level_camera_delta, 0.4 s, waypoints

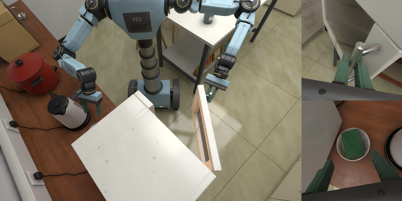R -394 771 340, -14 84 -52, -96 0 28, 70. L 212 784 386, -45 50 -74, -86 0 52, 12. Camera 969, -10 89 45, 99 11 0

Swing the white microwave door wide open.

R500500500 L565501487499496501489
